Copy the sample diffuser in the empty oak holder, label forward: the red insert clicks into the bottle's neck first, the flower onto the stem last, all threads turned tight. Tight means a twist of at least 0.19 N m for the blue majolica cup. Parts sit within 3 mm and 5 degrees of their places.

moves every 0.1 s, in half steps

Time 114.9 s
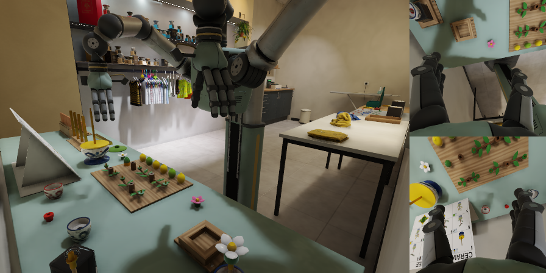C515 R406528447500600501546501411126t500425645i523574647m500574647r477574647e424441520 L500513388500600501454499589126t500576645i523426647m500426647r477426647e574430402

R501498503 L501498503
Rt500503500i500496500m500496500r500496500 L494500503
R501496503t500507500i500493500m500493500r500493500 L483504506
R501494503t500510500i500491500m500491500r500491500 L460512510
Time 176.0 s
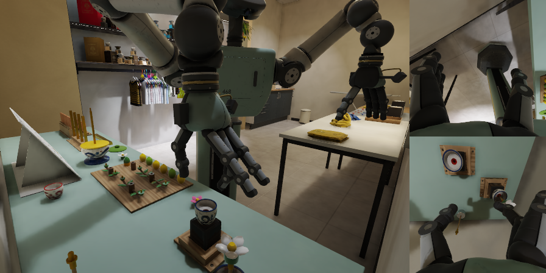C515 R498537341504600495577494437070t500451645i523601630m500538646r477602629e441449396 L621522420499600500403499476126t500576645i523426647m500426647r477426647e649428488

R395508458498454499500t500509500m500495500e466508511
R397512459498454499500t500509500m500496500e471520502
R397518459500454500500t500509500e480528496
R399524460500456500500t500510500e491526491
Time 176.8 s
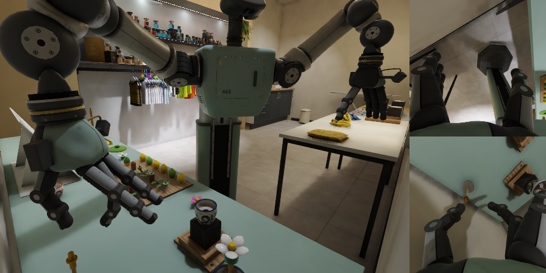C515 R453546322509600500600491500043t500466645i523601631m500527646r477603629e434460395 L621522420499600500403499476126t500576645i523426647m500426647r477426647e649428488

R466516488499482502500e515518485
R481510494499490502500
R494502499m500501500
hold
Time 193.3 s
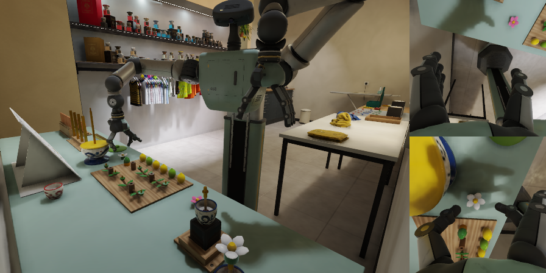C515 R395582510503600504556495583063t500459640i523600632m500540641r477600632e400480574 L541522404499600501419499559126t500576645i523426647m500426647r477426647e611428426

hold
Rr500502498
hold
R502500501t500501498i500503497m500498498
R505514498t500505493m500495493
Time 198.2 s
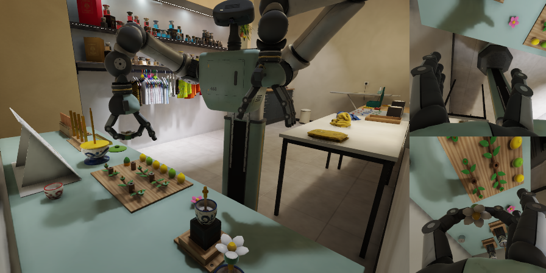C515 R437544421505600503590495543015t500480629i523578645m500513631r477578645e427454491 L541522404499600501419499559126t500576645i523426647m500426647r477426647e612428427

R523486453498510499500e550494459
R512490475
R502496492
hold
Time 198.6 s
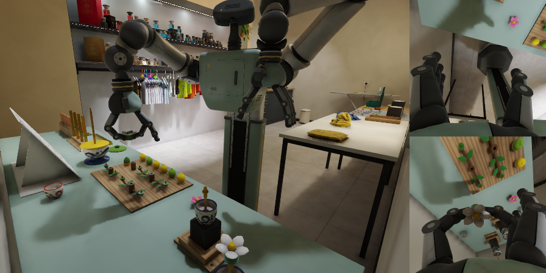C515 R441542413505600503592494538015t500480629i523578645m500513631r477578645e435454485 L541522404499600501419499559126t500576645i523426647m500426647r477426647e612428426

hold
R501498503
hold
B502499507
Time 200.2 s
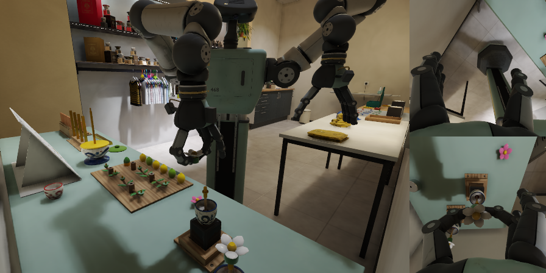C515 R495542369503600505563494578015t500480629i523578645m500513631r477578645e455454430 L588522409499600500401499514126t500576645i523426647m500426647r477426647e639428462

B505497526
B502499511
R497498505498502499500
hold
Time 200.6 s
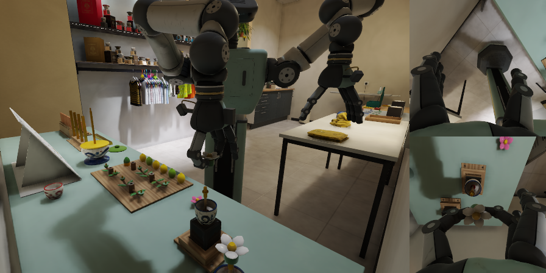C515 R502542366503600504559495580015t500480629i523578645m500513631r477578645e458453425 L592522411499600500400499509126t500576645i523426647m500426647r477426647e641428466

R499500502500500500500
hold
hold
R498498504
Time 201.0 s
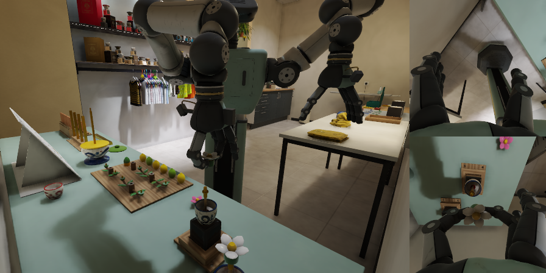C515 R502542366503600504560495580015t500480629i523578645m500513631r477578645e459454425 L592522411499600500400499509126t500576645i523426647m500426647r477426647e641428466

hold
hold
hold
R494512503499500502500
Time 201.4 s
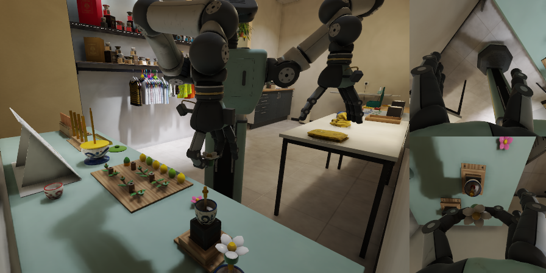C515 R502542366503600504560495580015t500480629i523578645m500513631r477578645e459454425 L592522411499600500400499509126t500576645i523426647m500426647r477426647e641428466

R491526504498500504500
R491528504496500503500
R492522502496500503500
R495512504
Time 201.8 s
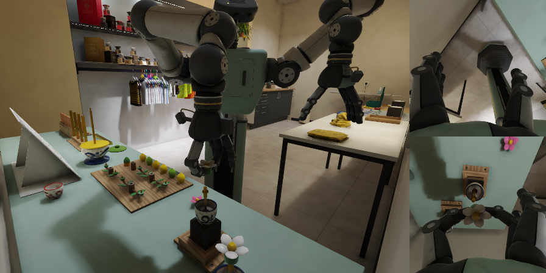C515 R500548366501600502560498580015t500480629i523578645m500513631r477578645e457456424 L592522411499600500400499509126t500576645i523426647m500426647r477426647e641428466

hold
hold
hold
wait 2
R495498502
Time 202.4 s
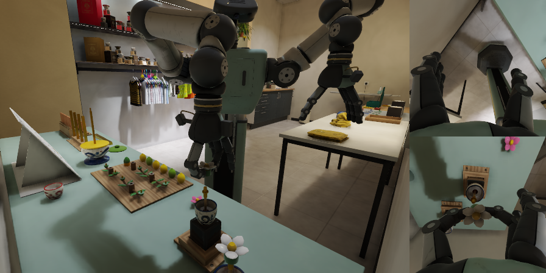C515 R500549367500600502560498580015t500480629i523578645m500513631r477578645e457456424 L592522411499600500400499509126t500576645i523426647m500426647r477426647e641428466

hold
hold
R498498504
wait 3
Rm500468472
hold
hold
R496508500504506497500
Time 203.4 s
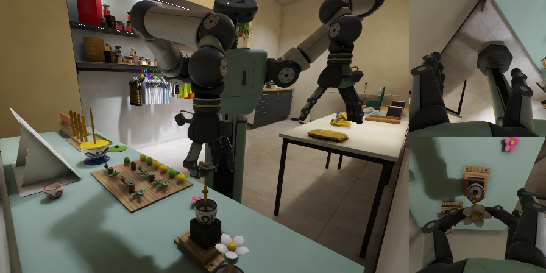C515 R499548367500600502560498580015t500480629i523578645m500513631r477578645e457456424 L592522411499600500400499509126t500576645i523426647m500426647r477426647e641428466

R493518496507512495500
R495522497507510495500
R496520498
R500516500
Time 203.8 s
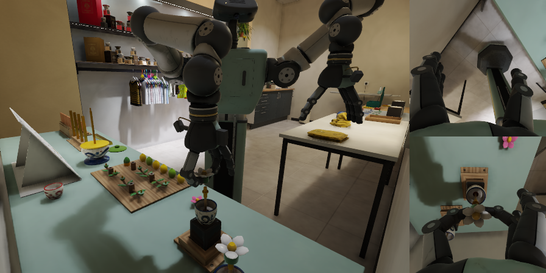C515 R499553365504600507564493576015t500480629i523578645m500513631r477578645e457460422 L592522410499600500400499509126t500576645i523426647m500426647r477426647e641428466

R502512501
R503510499
R503510499
R499506502
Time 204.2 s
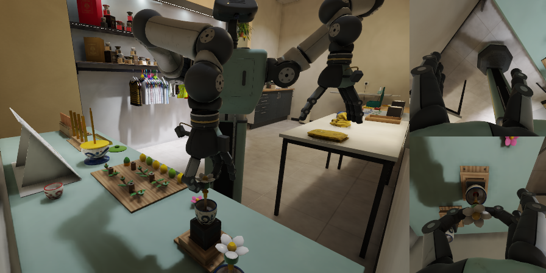C515 R500556365503600507564493576015t500480629i523578645m500513631r477578645e459462422 L592522411499600500400499509126t500576645i523426647m500426647r477426647e641428466

R496504503
hold
R498498504
hold
hold
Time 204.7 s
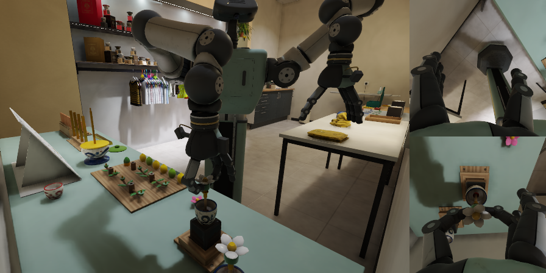C515 R499556365503600507564493576015t500480629i523578645m500513631r477578645e458463422 L592522411499600500400499509126t500576645i523426647m500426647r477426647e641428466

R498510504
R498520504
R499522502
R497522501
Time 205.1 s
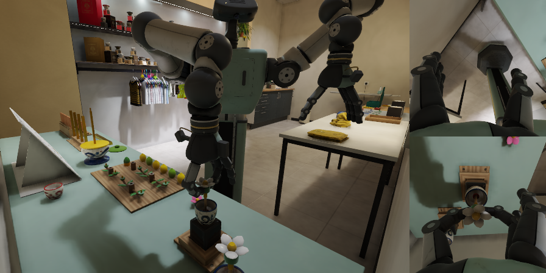C515 R500558365504600506564493576015t500480629i523578645m500513630r477578645e458464421 L592522411499600500400499509126t500576645i523426647m500426647r477426647e641428466

R496522503
R496520503m500467474
R498510504
R498498504
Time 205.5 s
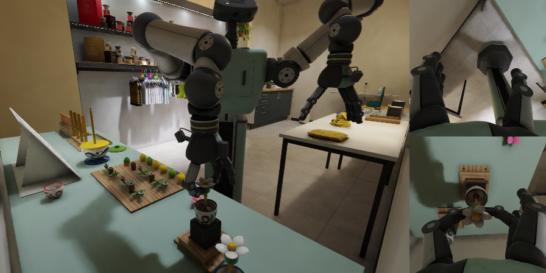C515 R500558365504600506564493576015t500480629i523578645m500513630r477578645e458464421 L592522411499600500400499509126t500576645i523426647m500426647r477426647e641428466

R498490504
R498484504
hold
R498492504
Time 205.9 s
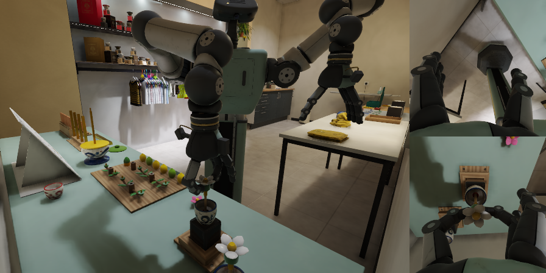C515 R500557365504600507564493576015t500480629i523578645m500513631r477578645e458463422 L592522411499600500400499509126t500576645i523426647m500426647r477426647e641428466

hold
R497498501
hold
hold
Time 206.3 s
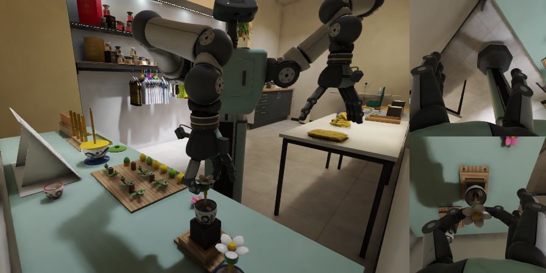C515 R500556365504600507564492576015t500480629i523578645m500513631r477578645e458463422 L592522411499600500400499509126t500576645i523426647m500426647r477426647e641428466

R500502504498500504500
R501506507495500504500t500517490m500474481
R502508505t500506497m500489495
R500508504t500499500m500499500
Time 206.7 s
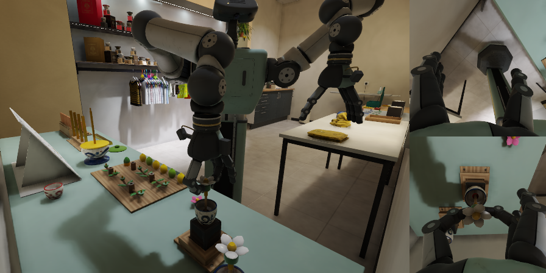C515 R500558366502600505564495576015t500480629i523578645m500513631r477578645e458463422 L592522411499600500400499509126t500576645i523426647m500426647r477426647e641428466

R499504502500500500500m500501500
Rt500499500
R498500504t500499500m500500499
Rt500497500i500502499m500502500r500502499
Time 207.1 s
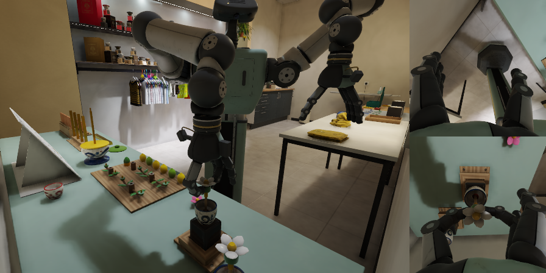C515 R500558366501600505564495576019t500478629i523578645m500515631r477578645e458464421 L592522411499600500400499509126t500576645i523426647m500426647r477426647e641428466

Rt500494500i500509496m500508500r500509495
Rt500490500i500513493m500513499r500517491
Rt500490500i500517490m500513499r500515491
Rt500490503i500515490m500511500r500512492
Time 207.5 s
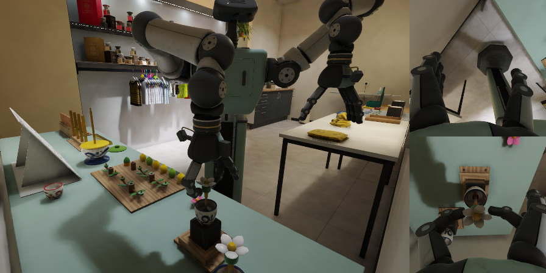C515 R500558366502600505564495576040t500469629i523593636m500527630r477593636e458464421 L592522411499600500400499509126t500576645i523426647m500426647r477426647e641428466

Rt500490508m500510505r500509493
Rt500494505i500506495r500507494
Rt500498502i500504497r500505496
hold
Rt500501499
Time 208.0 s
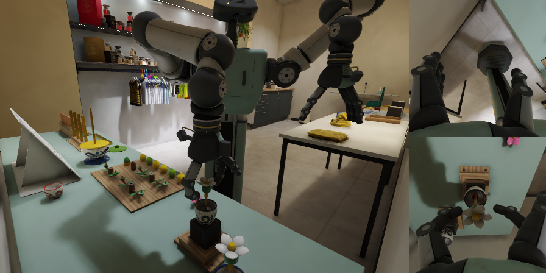C515 R500558366502600505564495576055t500462634i523602630m500536635r477603629e458464421 L592522411499600500400499509126t500576645i523426647m500426647r477426647e641428466

Rt500500499
Rt500499500
hold
R499496502t500499502m500502502
R499480502t500495507m500505507
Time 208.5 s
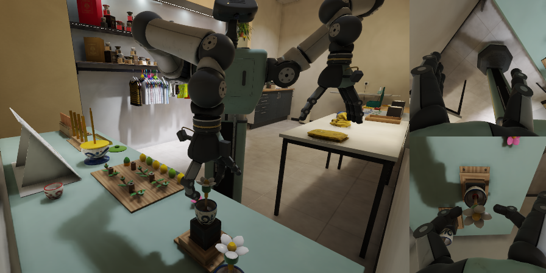C515 R500558366502600505564495576057t500462635i523602629m500536636r477603629e458464421 L592522411499600500400499509126t500576645i523426647m500426647r477426647e641428466

R498460504t500494510m500508511
R497426505t500491508m500509508
R493398512497500501500t500490504m500510504e501438523
R482398536494500503500t500488502m500510501e473424537
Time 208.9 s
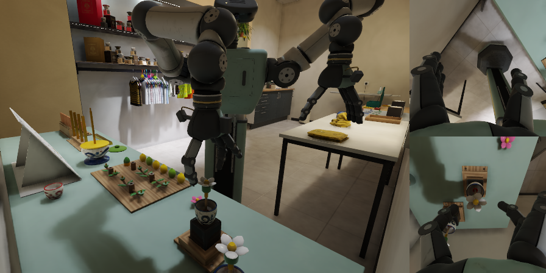C515 R500543366501600504564496576078t500452644i523602629m500548646r477603629e458454425 L592522410499600500400499509126t500576645i523426647m500426647r477426647e641428466

R473412561492500502500t500488500m500510500e448422549
R465430572495500502500t500492500m500507500
R466452570
R477472551
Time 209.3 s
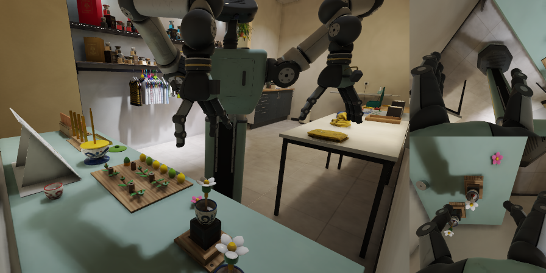C515 R493528380500600499564501576098t500441645i523602629m500557647r477603629e444441435 L592522411499600500400499509126t500576645i523426647m500426647r477426647e641428466

R485484531e482480520
R492492514
R499496506500500500500
hold
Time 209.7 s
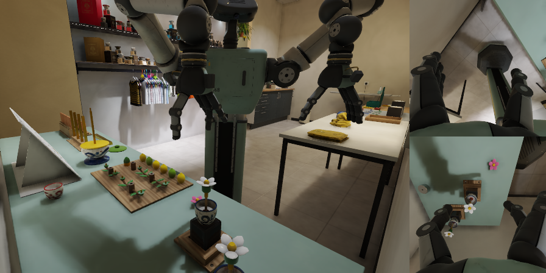C515 R492526384500600500564500576099t500440645i523602629m500557647r477603629e441438438 L592522411499600500400499509126t500576645i523426647m500426647r477426647e641428466

hold
hold
hold
hold
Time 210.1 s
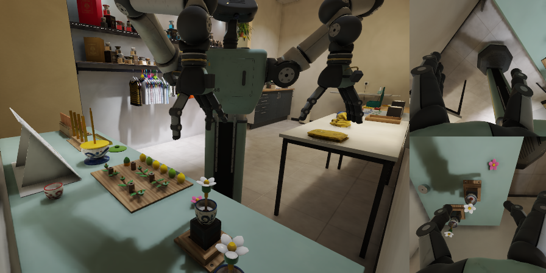C515 R492526384500600500564500576099t500440645i523602629m500557647r477603629e441438438 L592522411499600500400499509126t500576645i523426647m500426647r477426647e641428466

hold
hold
hold
hold
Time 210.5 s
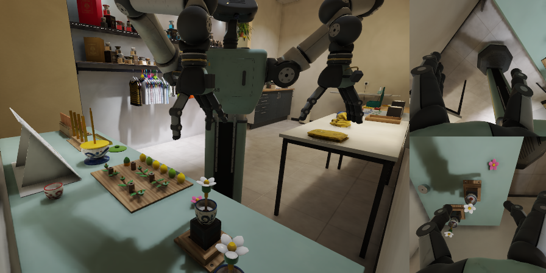C515 R492526384500600500564500576099t500440645i523602629m500557647r477603629e441438438 L592522411499600500400499509126t500576645i523426647m500426647r477426647e641428466

done
